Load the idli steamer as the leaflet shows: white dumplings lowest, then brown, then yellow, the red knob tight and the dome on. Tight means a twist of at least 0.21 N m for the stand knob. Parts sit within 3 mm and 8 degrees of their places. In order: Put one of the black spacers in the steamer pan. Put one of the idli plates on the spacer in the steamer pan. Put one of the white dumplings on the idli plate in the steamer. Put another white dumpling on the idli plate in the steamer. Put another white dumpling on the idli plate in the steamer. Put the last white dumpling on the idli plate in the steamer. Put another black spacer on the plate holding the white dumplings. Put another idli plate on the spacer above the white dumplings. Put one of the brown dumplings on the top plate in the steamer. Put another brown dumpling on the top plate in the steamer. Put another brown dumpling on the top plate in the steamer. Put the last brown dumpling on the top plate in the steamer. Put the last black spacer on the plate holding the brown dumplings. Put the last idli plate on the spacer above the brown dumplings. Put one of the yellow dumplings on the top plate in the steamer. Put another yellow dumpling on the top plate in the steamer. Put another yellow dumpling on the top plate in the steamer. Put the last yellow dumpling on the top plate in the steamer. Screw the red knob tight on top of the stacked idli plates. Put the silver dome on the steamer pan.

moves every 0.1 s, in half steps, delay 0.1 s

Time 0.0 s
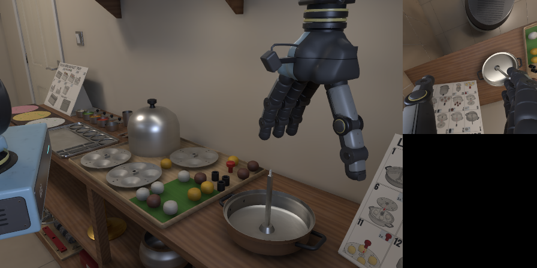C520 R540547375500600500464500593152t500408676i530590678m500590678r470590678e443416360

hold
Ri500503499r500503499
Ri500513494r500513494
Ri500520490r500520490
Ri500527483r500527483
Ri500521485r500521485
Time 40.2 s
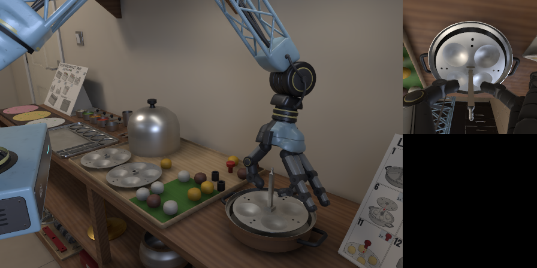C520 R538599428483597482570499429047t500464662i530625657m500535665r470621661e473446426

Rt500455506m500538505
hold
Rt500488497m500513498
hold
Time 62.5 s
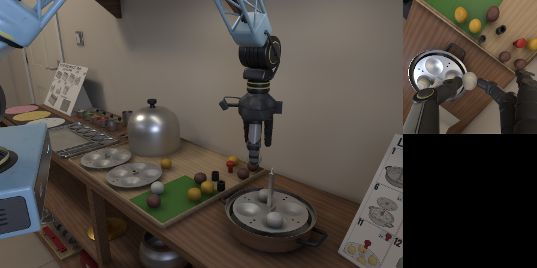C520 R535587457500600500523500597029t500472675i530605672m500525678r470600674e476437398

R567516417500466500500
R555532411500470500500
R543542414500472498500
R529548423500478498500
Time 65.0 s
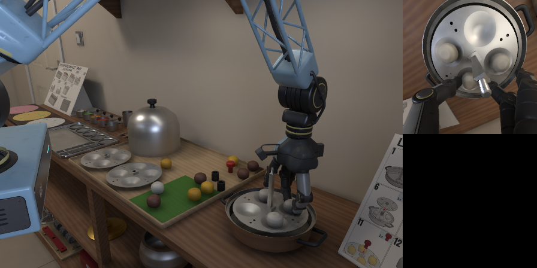C520 R552607428500600500488500599032t500471676i530605672m500526678r470600674e492451380

R500484500t500495500i500501499m500505500r500502499e495494489
R496468499t500492500i500510493m500509500r500513492
R476448495t500491500i500513491m500510500r500516490
R452442495i500514489r500516489
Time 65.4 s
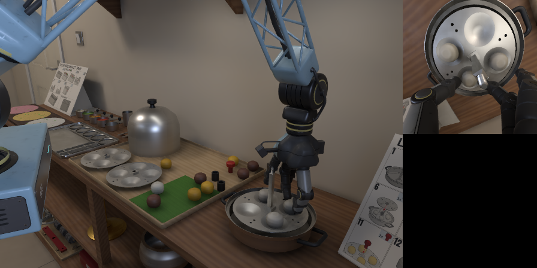C520 R552604428500600500488500599041t500467676i530607670m500531678r470604672e491450378

R423456496i500511492r500512491
R399484499i500507494r500508493
R389504510i500504496
R388510520i500502498r500502498
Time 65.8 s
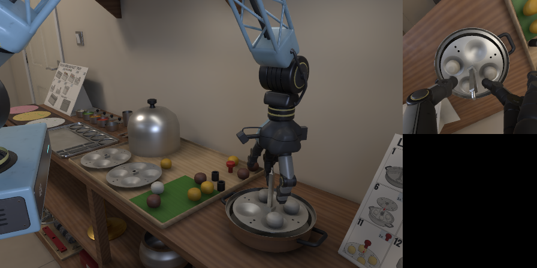C520 R535596428500600500488500599054t500461676i530623659m500537678r470622659e478437379

R392510531r500505496
R395512541
R399512551r500503497
R400512556
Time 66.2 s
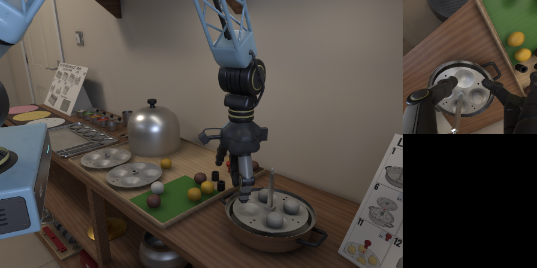C520 R514598434500600500488500599054t500460676i530624657m500538678r470625657e471432388

R404512562
R406512563
R409512567
R409510567
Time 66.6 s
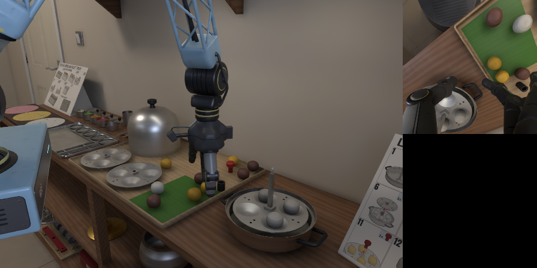C520 R497601445500600500488500599054t500460676i530624657m500538678r470625657e467430398

R409510569
R409512569
R409512569500500500500
R410512564
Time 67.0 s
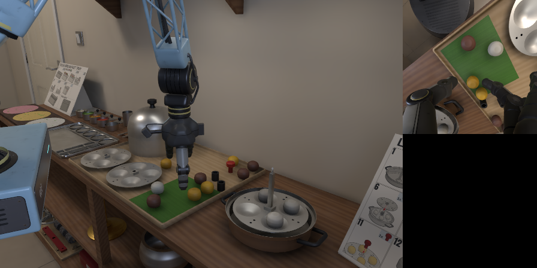C520 R479603459500600500488500599054t500460676i530624657m500538678r470625657e460429412

R423514557
R439520545
R463524527
R480522513
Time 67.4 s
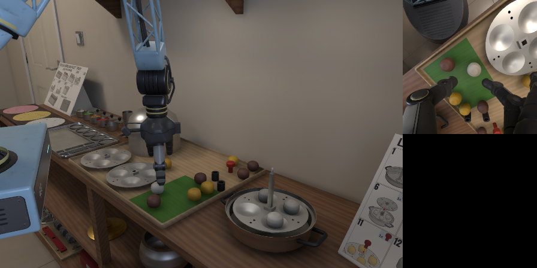C520 R462607471500600500488500599054t500460676i530624657m500538678r470625657e452431428

R495514503
hold
hold
hold
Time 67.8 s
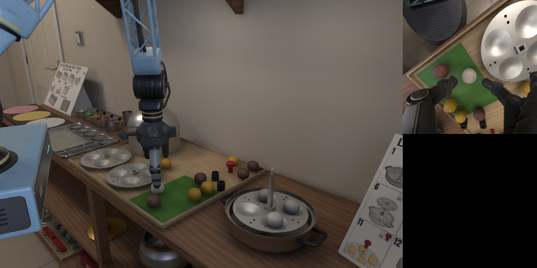C520 R460609472500600500488500599054t500460676i530624657m500538678r470625657e452433430

R501508498t500503500m500496500
R502520500t500505500m500495500
R500530500m500495500
R500530500t500505500m500495500
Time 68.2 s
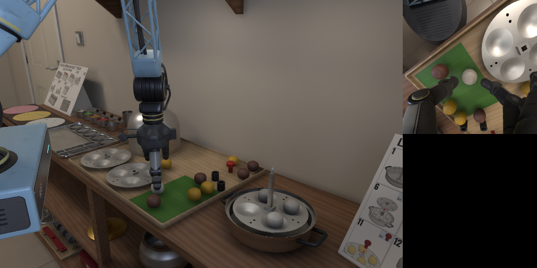C520 R461612472500600500488500599047t500463676i530624657m500534678r470625657e453434431

R500524498t500505500m500495500
R500516500t500505500m500495500
Rt500505500m500495500
Rt500505500m500495500
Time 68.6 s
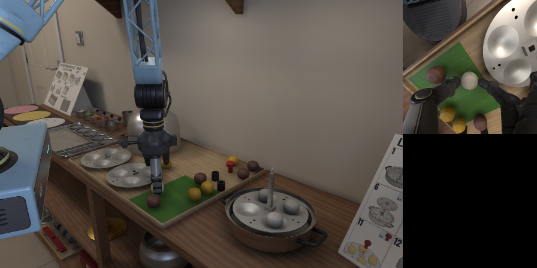C520 R461616472500600500488500599037t500469676i530624657m500528678r470625657e454437435

Rt500502500i500499501m500496499r500499501
R500498498t500504498i500495504m500492497r500493506
R500486500i500493506
R503466497t500506499i500492506m500492498r500492506
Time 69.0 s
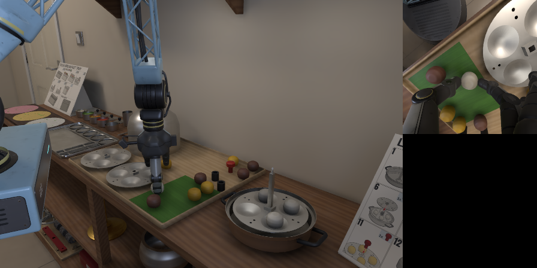C520 R461616472500600500488500599034t500469676i530621659m500527678r470621660e453437436

R520440487t500506499i500492506r500492506
R541426472i500492506r500492506
R567436453i500492505r500492505
R587458441i500492505r500492505
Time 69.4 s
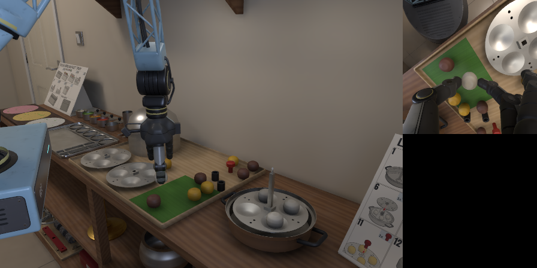C520 R466604468501600500488500599032t500471676i530612667m500526678r470612667e453430425

R600480435i500492505r500492504
R603492433i500494504r500493504e550506425
R601498431i500495503r500495503e551512428
R601498431
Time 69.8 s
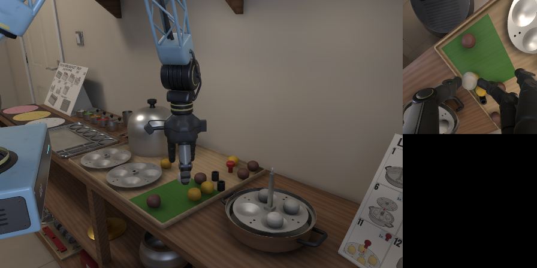C520 R485600455500600500488500599031t500471676i530603672m500526678r470602672e460428408

R601498431
R601498431
R601498431
R597496434
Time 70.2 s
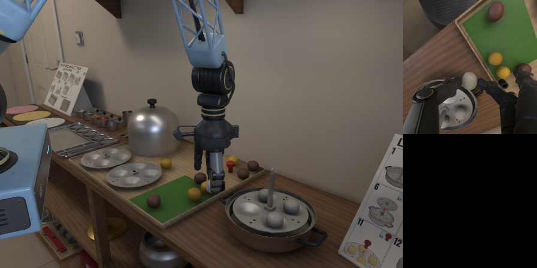C520 R508600440500600500488500599031t500471676i530601673m500525678r470600674e471432391

R587496443
R571498452
R549500466
R530500479
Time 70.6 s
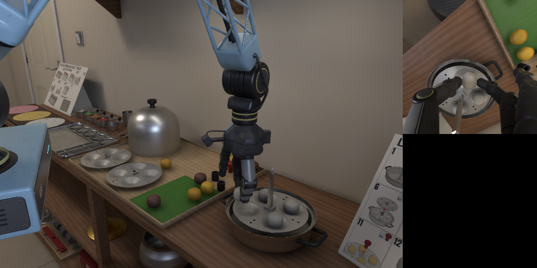C520 R522599431500600500488500599031t500471676i530601673m500525678r470600674e475435383

R514498490
hold
hold
hold
R500510500
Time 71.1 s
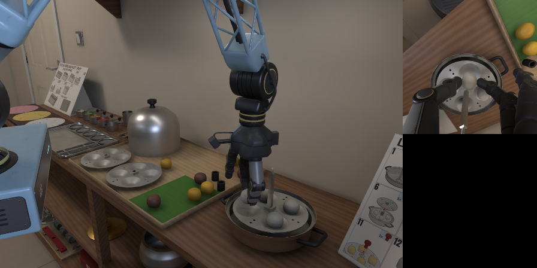C520 R525599429500600500488500599031t500471676i530601673m500525678r470600674e477436381

R500522500
R500532500
R500532500
R500526500
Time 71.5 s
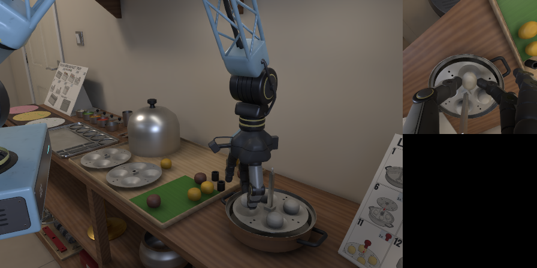C520 R525603429500600500488500599031t500471676i530601673m500525678r470600674e479438383

R500516500
R500508500
hold
hold
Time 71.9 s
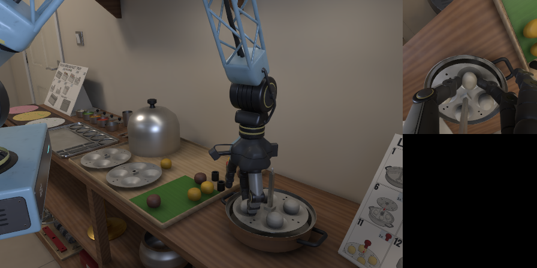C520 R525607429500600500488500599030t500471676i530601673m500525678r470600674e481440384

hold
R500498498t500502499m500497499
Rt500499500m500499500
R500498500m500501500
Rt500499500
Rt500499500m500501500
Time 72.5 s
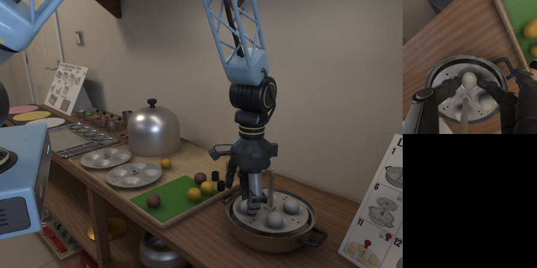C520 R525607429500600500488500599033t500470676i530601673m500526678r470600674e481440384

R500496500m500501500
R500484500t500496500m500504500
R499468504500498500500
R491450525500492500500t500498500i500509495m500503500r500509495
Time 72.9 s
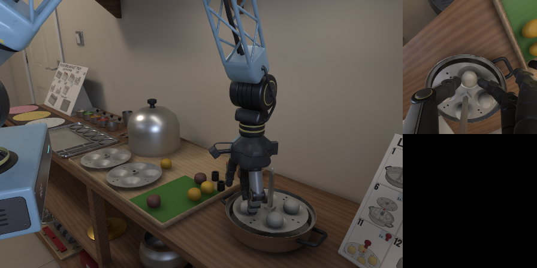C520 R525605429500600500488500599038t500468676i530601673m500529678r470600674e480439384

R486446553500484500500i500515491m500502500r500516490
R479472585500476500500i500516489r500516489
R473504605500468500500i500513490r500514490
R470526616499466502500i500509492r500510492
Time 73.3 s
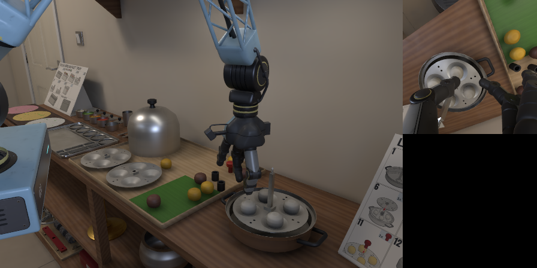C520 R521597441501600500476500597041t500466676i530616664m500531678r470616664e476435385

R470528616500466500500i500506495
R470528616500466500500i500504497r500502498
R469528614500466500500r500504496
R469528614500466500500e523544564
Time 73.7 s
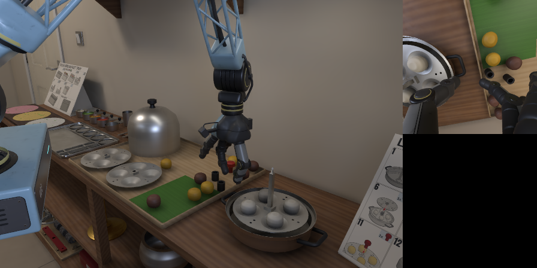C520 R516603464500600499453501588041t500466676i530625657m500531678r470621660e480442399

R471528612502466500500
R474524599502470500500r500503497
R478520583502476500500
R485514557502484500500
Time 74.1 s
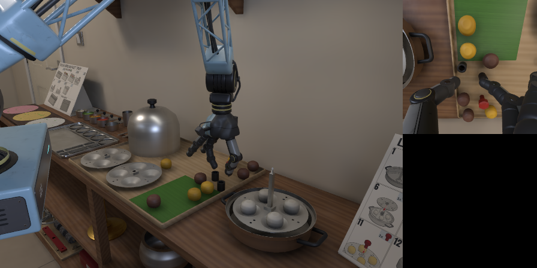C520 R510608485500600499435500576041t500466676i530625657m500531678r470621660e485451412

R492508535502490500500
R497504513r500503497
hold
hold
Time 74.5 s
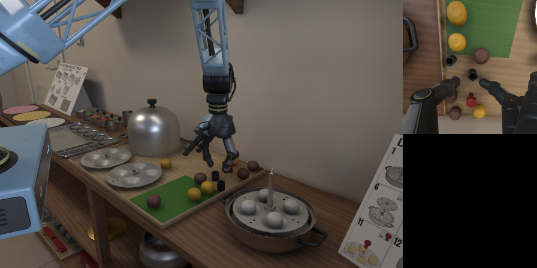C520 R508610491500600500430500572042t500466676i530625657m500531678r470620661e486455417

R500498500r500503497
hold
R497504503t500503500m500496500r500505495
R493514504t500505500m500495500
R491526504m500495500
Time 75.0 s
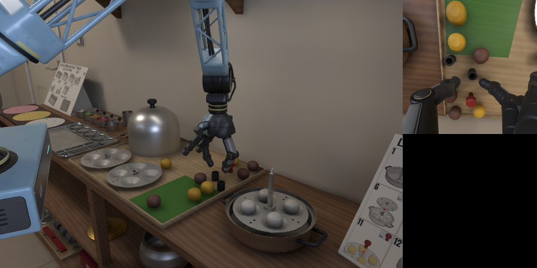C520 R508610492500600500430500572040t500467676i530625657m500530678r470619662e486455417

R492534502t500505500m500495500
R494532501500498500500t500505500m500495500
R496524501t500505500m500495500
R498512500t500505500m500495500
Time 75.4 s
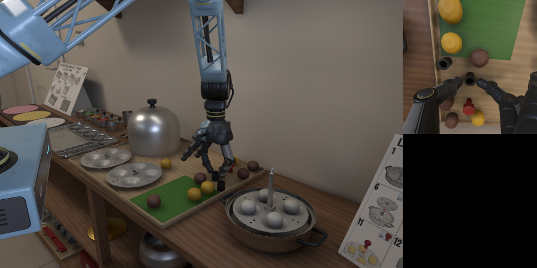C520 R506616492500600500430500572028t500473676i530625657m500524678r470619662e487458420

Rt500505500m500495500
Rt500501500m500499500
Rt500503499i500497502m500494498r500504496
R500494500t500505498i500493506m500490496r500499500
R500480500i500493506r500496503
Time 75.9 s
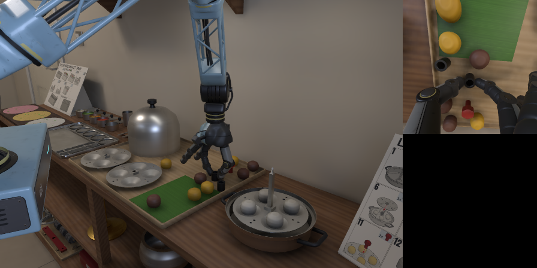C520 R506617492500600500430500571021t500476676i530622659m500521678r470618663e487459421

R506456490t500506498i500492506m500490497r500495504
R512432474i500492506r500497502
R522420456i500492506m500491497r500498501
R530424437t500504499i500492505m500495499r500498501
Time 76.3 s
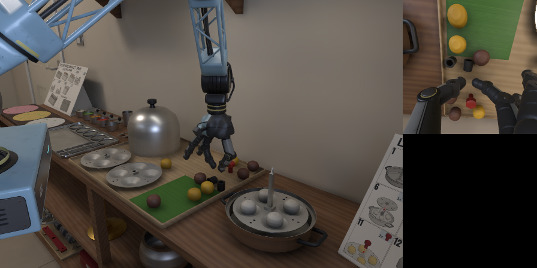C520 R508605488500600500430500571008t500481674i530612667m500512675r470610669e484451413

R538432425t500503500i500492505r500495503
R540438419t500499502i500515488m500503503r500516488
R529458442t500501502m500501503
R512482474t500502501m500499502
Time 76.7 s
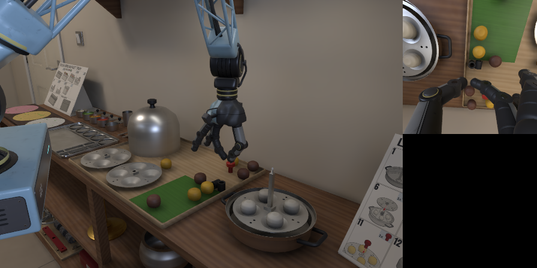C520 R515594475500600501430500571007t500482675i530615665m500512677r470616664e481443402

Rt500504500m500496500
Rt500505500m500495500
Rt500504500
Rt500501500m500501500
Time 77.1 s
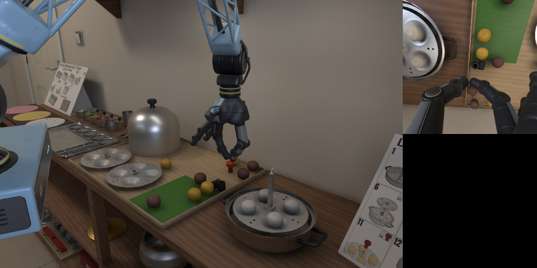C520 R516593473500600500430500571000t500486676i530624657m500508678r470624657e481442399

R498506500500498500500t500496500m500507500
R494514501500496502500t500493500m500510500
R488530503502492501500t500490500m500512500
R482548504503488503500t500489500m500512500
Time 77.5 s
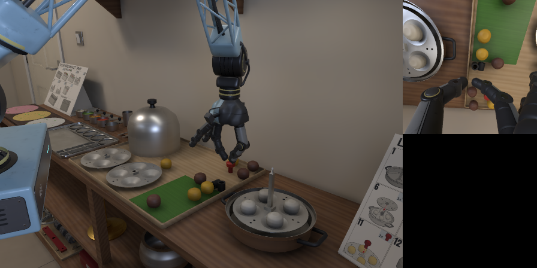C520 R515596474499600501428499569013t500481676i530624657m500517678r470624657e482444399

R479556505503486503500t500488500m500512500
R482554504503488503500t500489500m500511500
R486540503502490501500m500507500
R490528502502492501500
